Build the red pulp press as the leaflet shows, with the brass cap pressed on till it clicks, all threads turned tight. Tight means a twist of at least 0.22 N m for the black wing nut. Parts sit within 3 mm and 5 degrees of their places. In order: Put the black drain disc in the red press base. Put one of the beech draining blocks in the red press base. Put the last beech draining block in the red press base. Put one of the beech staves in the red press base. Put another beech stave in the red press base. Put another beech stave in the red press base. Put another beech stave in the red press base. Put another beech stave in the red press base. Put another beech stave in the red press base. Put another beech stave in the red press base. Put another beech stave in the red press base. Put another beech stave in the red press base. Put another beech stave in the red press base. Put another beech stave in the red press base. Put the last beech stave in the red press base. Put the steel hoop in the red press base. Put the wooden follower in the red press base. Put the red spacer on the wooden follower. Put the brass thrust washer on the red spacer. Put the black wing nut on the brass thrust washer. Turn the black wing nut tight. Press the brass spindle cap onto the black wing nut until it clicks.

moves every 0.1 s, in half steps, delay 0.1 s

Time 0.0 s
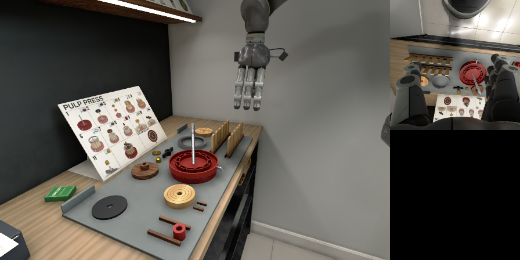C520 R546538437500600500464500407152t500408676i530590678m500590678r470590678e619423388

hold
B500500496
B500500484
B500500469
R501500502 B500500454
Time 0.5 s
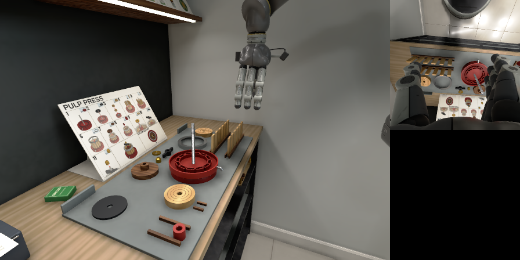C520 R548537440500600500461500408152t500408676i530590678m500590678r470590678e619423388

R503500503 B500500443
B500500435
R501500502 B500500431
B500500430
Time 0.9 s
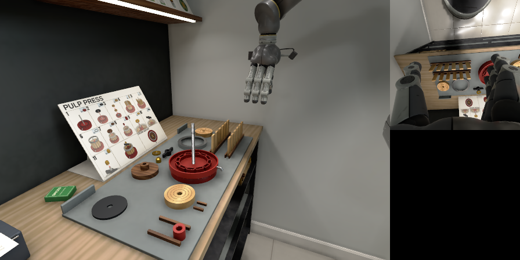C520 R567538462500600500443500418152t500408676i530590678m500590678r470590678e626423397

B500500432
B500500438
B500500448
B500500461
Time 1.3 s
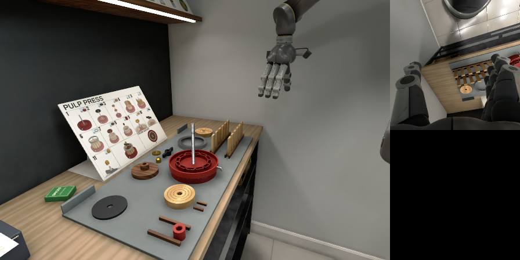C520 R588538478500600500428500431152t500408676i530590678m500590678r470590678e633423403

R497500497 B500500475
B501500490
B508500499
R498500500 B521500501
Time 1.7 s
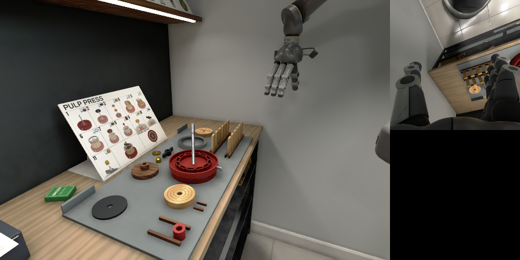C520 R593538481500600500425500434152t500408676i530590678m500590678r470590678e635423404

B536500500
B548500500
B555500499
B557500499
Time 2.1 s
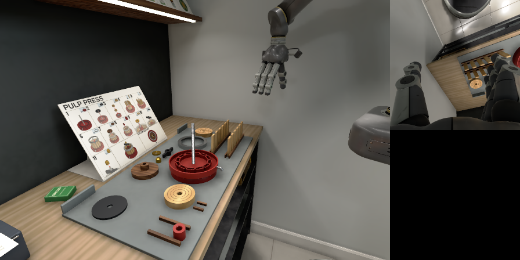C520 R579538497500600500425500434152t500408676i530590678m500590678r470590678e621423420

B555500499
B549500499
B539500499
B525500499
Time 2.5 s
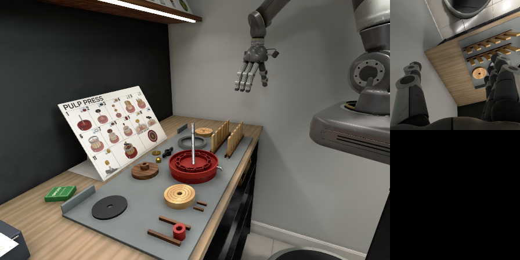C520 R565538514500600500425500434152t500408676i530590678m500590678r470590678e607423436

hold
hold
hold
hold
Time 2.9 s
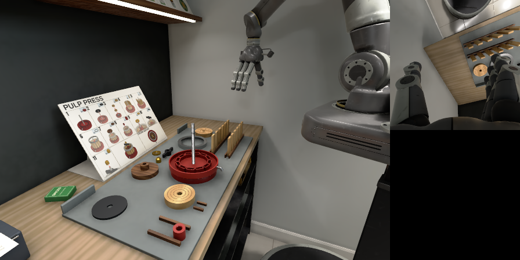C520 R564537515500600500425500434152t500408676i530590678m500590678r470590678e605423438

hold
hold
hold
Ri500502499r500502499
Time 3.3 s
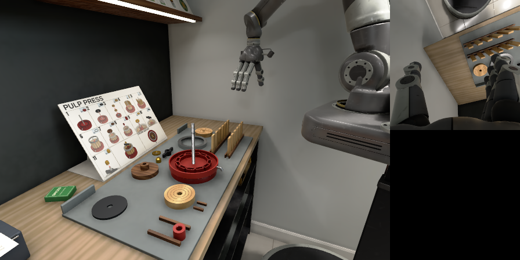C520 R564538515500600500425500434152t500408676i530590678m500590678r470590678e605423438

Ri500511495r500511495
Ri500517491r500517491
Ri500523487r500523487
Ri500521487r500521487
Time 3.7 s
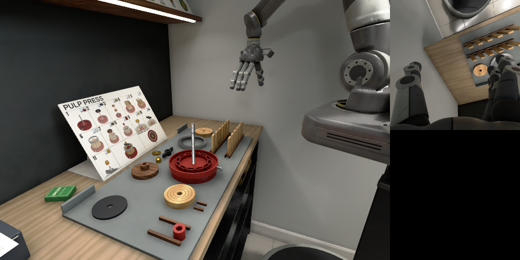C520 R564538515500600500425500434152t500408676i530602673m500590678r470602673e605423438

Ri500519487r500519487
Ri500512491r500512491
hold
hold
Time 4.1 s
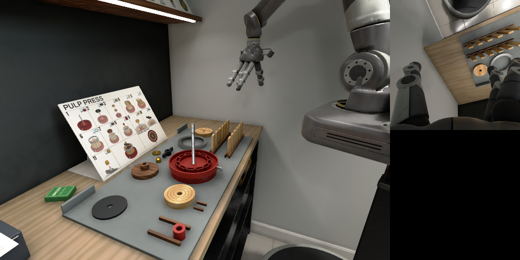C520 R564538515500600500425500434152t500407676i530624658m500590678r470624658e605423438

R484504482t500509500m500492500
R466510461t500512500m500488500
R445514439t500511500m500489500
R431518426t500509499m500490499
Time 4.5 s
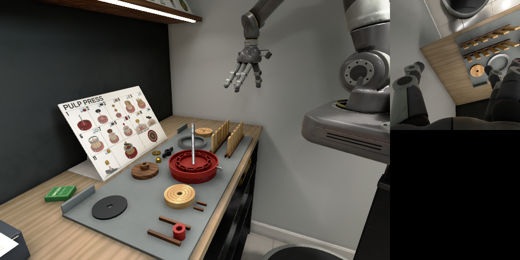C520 R557540507500600500425500434138t500418677i530623658m500579679r470623658e604422435

R425520418t500508499m500489499
R424522416500498500500t500507500m500489500
R422520415t500507500m500495500
R422520415t500507500m500495500
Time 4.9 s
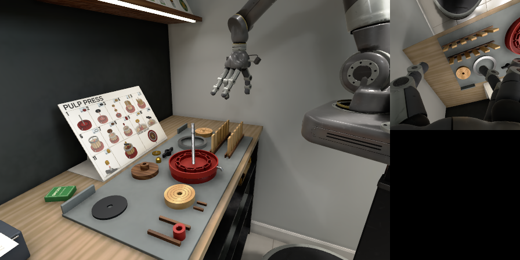C520 R540544489501600501425501434118t500426676i530623658m500568678r470623658e600422431

R422520413t500507500m500496500
R422522413t500498500r500501499
R424522416t500506501i500499501m500484501r500499501
R422520415t500502499i500501499m500499500r500501499
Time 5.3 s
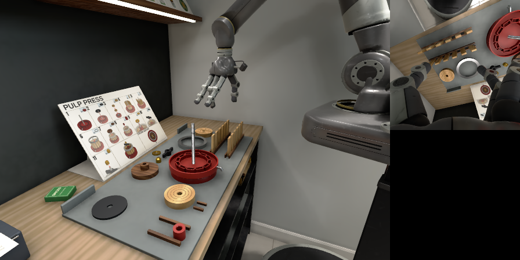C520 R525548472501600501425501434111t500430676i530623658m500564678r470623658e595423430

R422520415500498502500t500504499
R422520415t500502499r500502498
R424522416i500502498
R424520416t500501500r500503497
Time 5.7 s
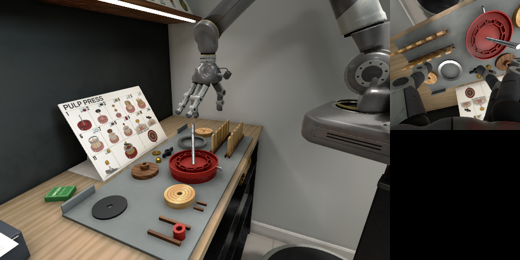C520 R507553453501600501425501433106t500433676i530623659m500563678r470622659e585426429

R424520416
R424520416i500503497
R422522415500498502500
R422522415
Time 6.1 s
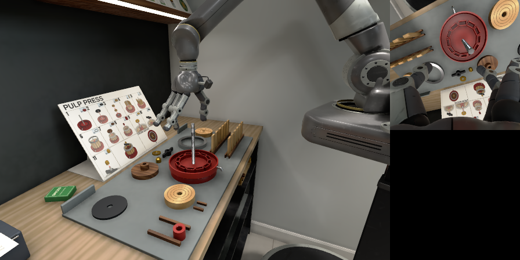C520 R490558435501600501425501433106t500434676i530622659m500563678r470622659e573432427

R424520416
R422520415
R422520415
R422522415500498502500
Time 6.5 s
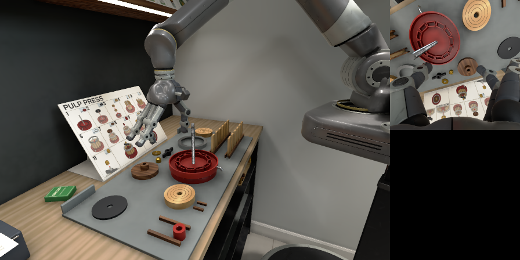C520 R473562416501600501426501433106t500434676i530622659m500563678r470622659e558441422

R424522416
R424520416
R422520413
R424522416
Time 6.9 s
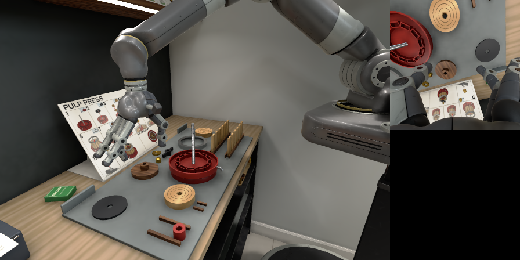C520 R455567397501600501426501433106t500434676i530622659m500563678r470622659e545454413

R427524421500498502500
R429528425
R441548437
R452572450
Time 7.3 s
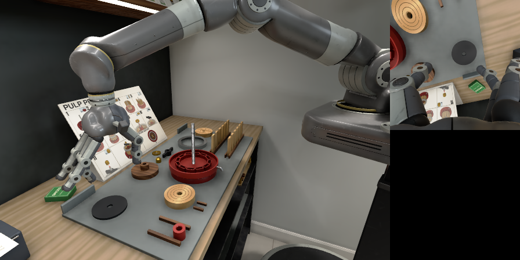C520 R438575378501600501427501432106t500434676i530622659m500563678r470622659e530480399

R472574471
R488562491
R495532503
R499510504
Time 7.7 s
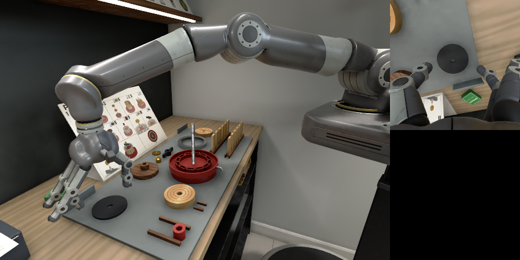C520 R434588374501600501427501432106t500434676i530622659m500563678r470622659e527492395

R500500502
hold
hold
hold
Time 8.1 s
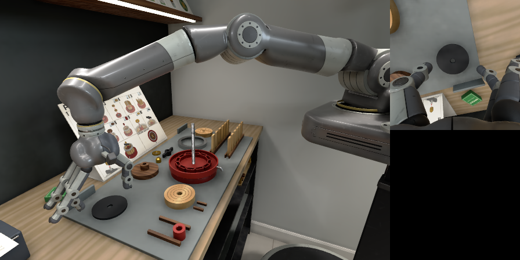C520 R434588374500600500427500432106t500434676i530622659m500563678r470622659e527493396

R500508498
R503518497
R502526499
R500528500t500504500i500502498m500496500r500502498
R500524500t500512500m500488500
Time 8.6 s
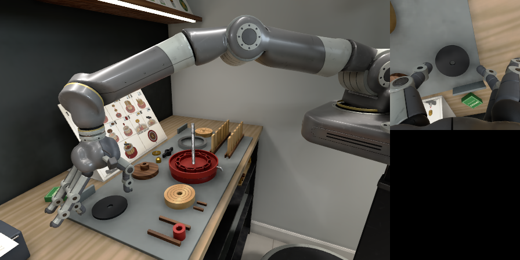C520 R434592373500600500427500432106t500434676i530622659m500563678r470622659e527494395

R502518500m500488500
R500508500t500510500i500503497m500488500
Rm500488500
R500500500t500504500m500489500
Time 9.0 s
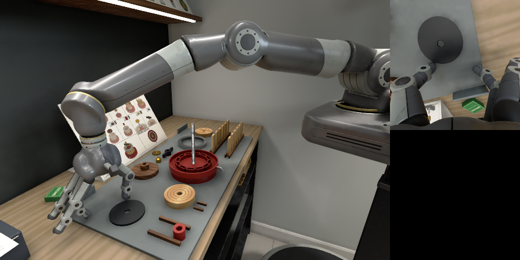C520 R434596374500600500427500432082t500445676i530621660m500550678r470621660e526497395

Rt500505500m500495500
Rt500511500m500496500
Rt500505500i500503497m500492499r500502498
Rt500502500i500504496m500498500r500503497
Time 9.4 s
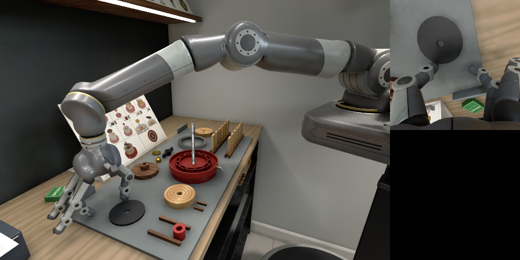C520 R434596373500600500427500432070t500450676i530621661m500543678r470621660e526497395

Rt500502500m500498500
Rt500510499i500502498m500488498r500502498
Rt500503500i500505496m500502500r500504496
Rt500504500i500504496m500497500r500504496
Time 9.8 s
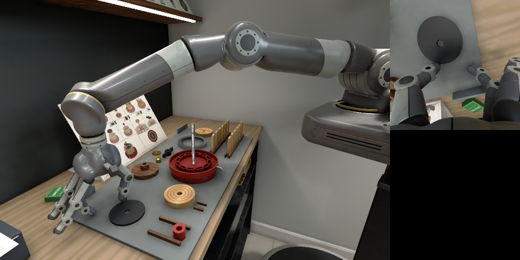C520 R434596373500600500427500432059t500455676i530620661m500537678r470620661e526497395

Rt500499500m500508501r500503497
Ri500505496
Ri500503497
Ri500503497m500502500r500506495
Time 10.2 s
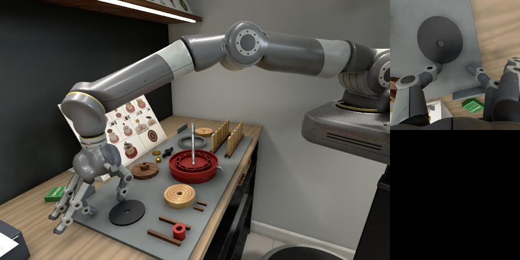C520 R434596373500600500427500432058t500457676i530620661m500539678r470619662e526497395

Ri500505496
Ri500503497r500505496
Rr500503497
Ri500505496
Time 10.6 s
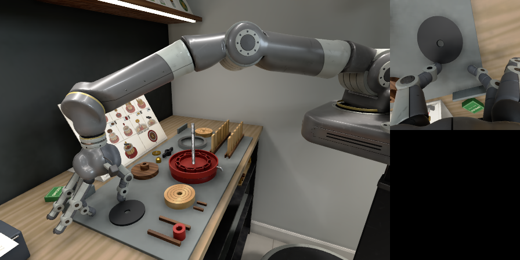C520 R434596373500600500427500432060t500457676i530621661m500541678r470623658e526497395

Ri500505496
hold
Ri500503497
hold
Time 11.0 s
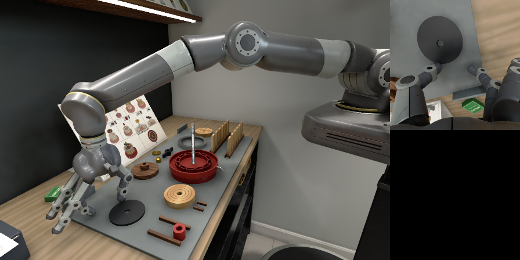C520 R434596373500600500427500432060t500457676i530623658m500541678r470624657e526497395

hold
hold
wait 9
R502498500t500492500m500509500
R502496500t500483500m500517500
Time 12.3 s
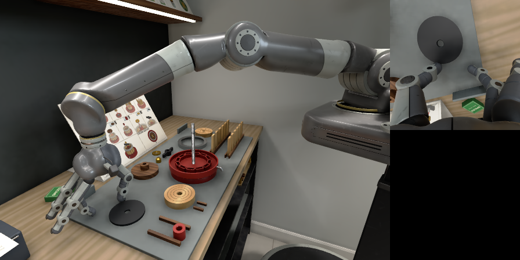C520 R434596373500600500427500432060t500457676i530625657m500541678r470624657e526497395

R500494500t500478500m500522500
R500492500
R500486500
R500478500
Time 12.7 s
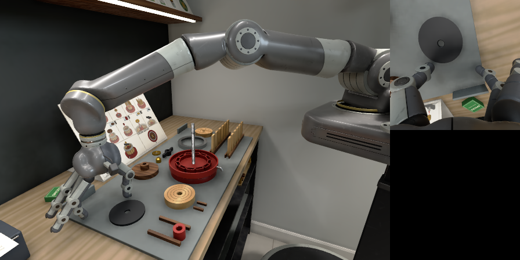C520 R435595373500600500427500432101t500437676i530625657m500562678r470624657e526496395

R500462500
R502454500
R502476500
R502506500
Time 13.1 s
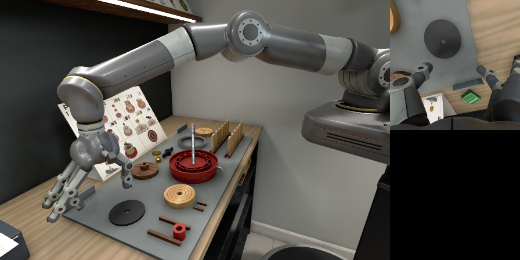C520 R434586373500600500427500432105t500435676i530625657m500563678r470624657e527491396

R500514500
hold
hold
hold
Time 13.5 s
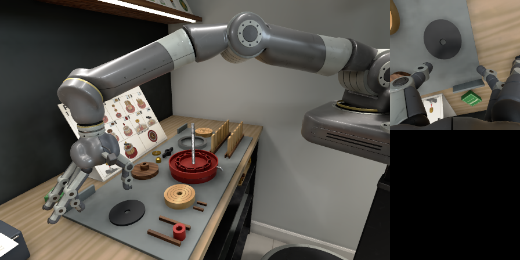C520 R435588373500600500427500432105t500435676i530625657m500563678r470624657e527492395

hold
R516488494500504500500
R536478488500510500500
R559474479500514502500
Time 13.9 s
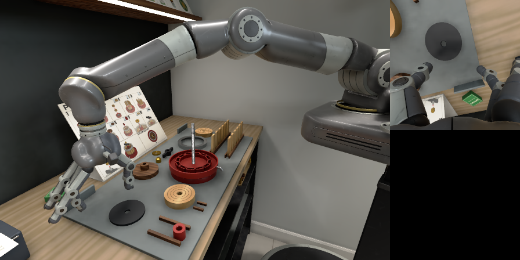C520 R437587372500600500425500434105t500435676i530625657m500563678r470624657e528490396

R569484478500518500500
R549506483498514500500
R520528493
R504526499500500498500
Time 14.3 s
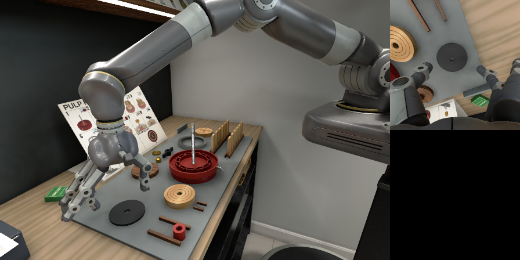C520 R448586368499600500419499442105t500435676i530625657m500563678r470624657e533474396

hold
hold
hold
R500510500
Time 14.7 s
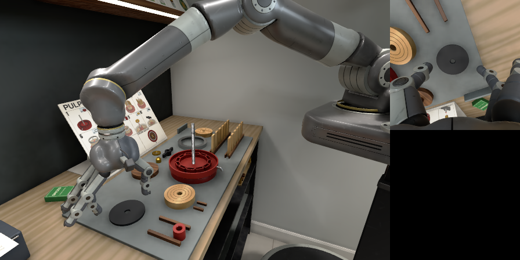C520 R448588368500600500419500442105t500435676i530625657m500563678r470624657e533475396

R500520500
R500526500
R500526500t500507500m500495500
R502524500t500515500m500488500
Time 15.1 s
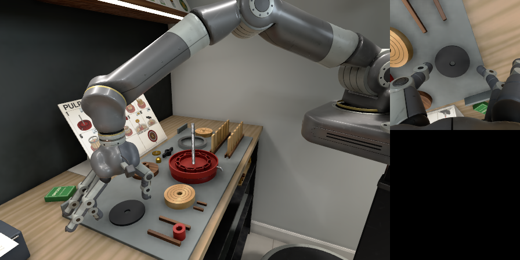C520 R448594368500600500419500442104t500435676i530625657m500563678r470624657e531478396

R500518500t500514500m500488500
R500508502t500508500m500488500
Rt500504500m500488500
Rt500503500m500489500
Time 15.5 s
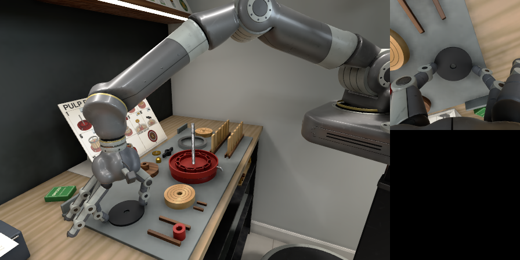C520 R448596368500600500419500442080t500447676i530625657m500550678r470624657e531479396

Rt500506500m500495500
R500502500t500510500m500495500
Rt500508499i500497502m500488498r500498502
Rt500516498i500493506m500473495r500493506
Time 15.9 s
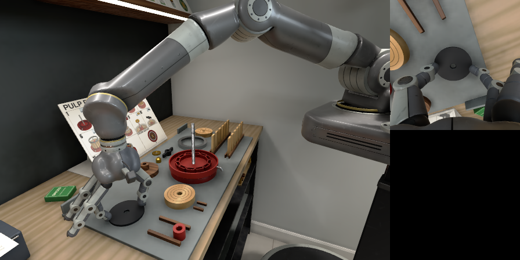C520 R448596368500600500419500442067t500453676i530624657m500543678r470624657e531479396

Rt500522496i500493506m500463490
Rt500521496i500492506m500466491r500492506
Rt500520496i500492506m500468491r500492506
Rt500519497i500492506m500469492r500492506
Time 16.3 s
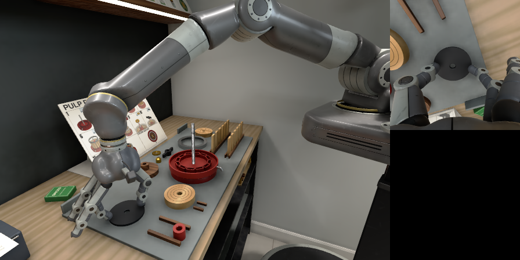C520 R448596368499600500419500442066t500452676i530615665m500542678r470615664e531479396

Rt500518497i500492505m500471493r500492505
Ri500492505r500492505
Rt500517497i500492505m500472493r500492505
R502502500i500492505r500492505
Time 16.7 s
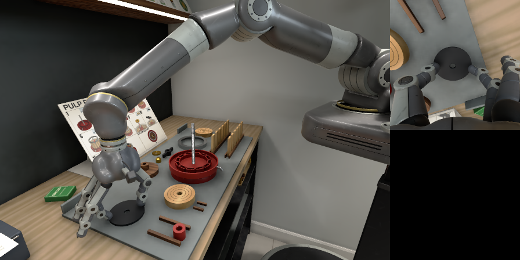C520 R448596368499600500419500442066t500452676i530606671m500542678r470606671e531479396

R502500500i500492504r500492505
R502496500
R500492500i500495502m500473493
R500486500i500496502r500499500
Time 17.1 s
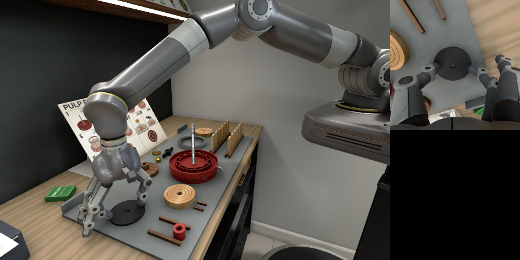C520 R449595368500600500419500442066t500452676i530598675m500542678r470599675e531479396

R500470500
R503450503
R513424515m500473494r500498501
R524408528
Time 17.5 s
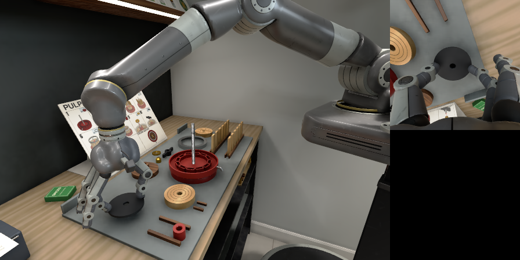C520 R449587369500600500419500442066t500452676i530595676m500542678r470598675e533475396

R540410547
R553422562
R560434574t500516498r500499500
R564442577m500474494
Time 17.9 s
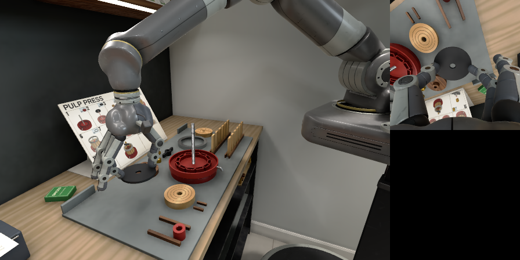C520 R458568380499600500419499441066t500452676i530594677m500542678r470596676e542457403

R566444577t500515498r500499500
R565444579m500475494
R565444579
R566444577
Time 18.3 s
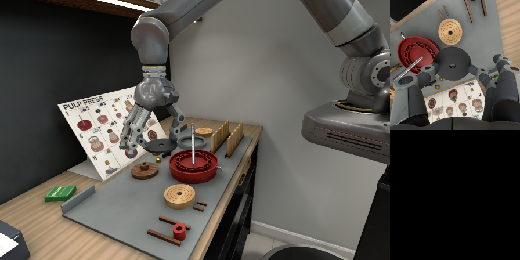C520 R472556397499600500419499442066t500452676i530594677m500541678r470595676e557441412

R566444577
R566446577
R563458579
R559474572t500518497m500473493
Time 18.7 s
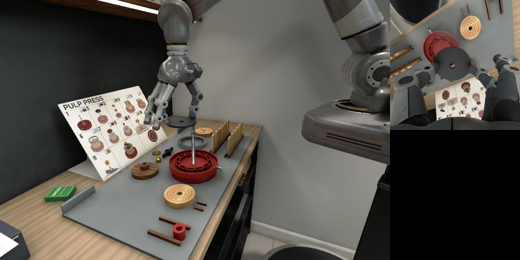C520 R488543416499600500419499441066t500451676i530594677m500541678r470595676e577428418

R538506546t500519496m500471492
R516530520t500520496m500470491
R503528505t500521496m500469491
Rm500468491
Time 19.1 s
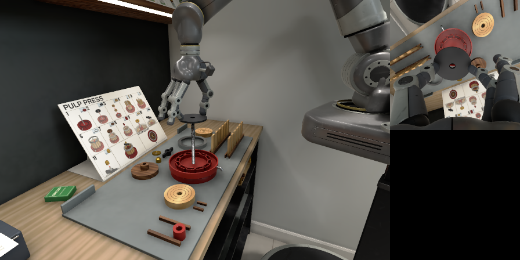C520 R493547422500600500419500442067t500451676i530594677m500541678r470595676e579427420

Rt500522496
hold
R498502500
R498510500
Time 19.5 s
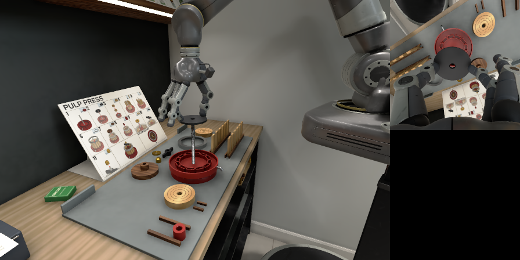C520 R494547422500600500419500442067t500451676i530594677m500541678r470595676e579427420

R500518500
R500524500e489506495
R500528500
R502540500
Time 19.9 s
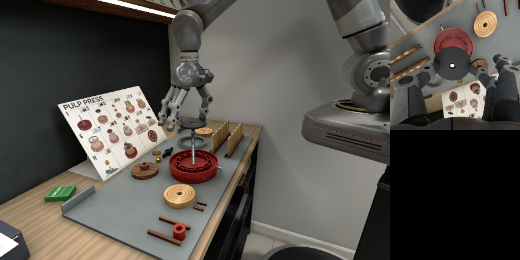C520 R493551422500600500419500442067t500451676i530594677m500541678r470595676e577428419

R501552502
R500558500
R500562500
R500562500
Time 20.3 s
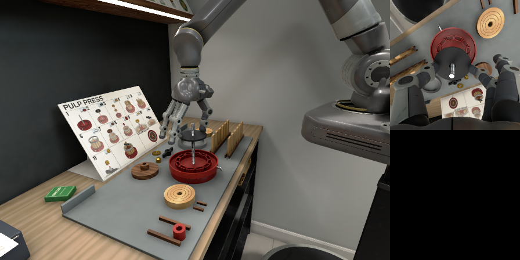C520 R493563422500600500419500442067t500451676i530594677m500541678r470595676e572431421

R500560500
R500554500
R500546500
R500534500
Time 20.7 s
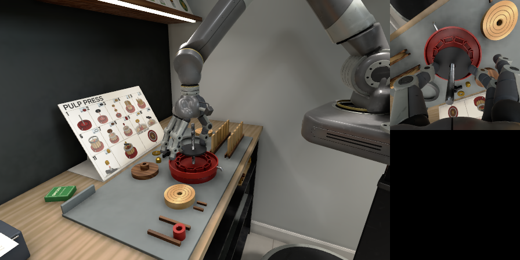C520 R493577423500600500419500442067t500451676i530594677m500541678r470595676e563438423

R502524500
R502512500
hold
hold
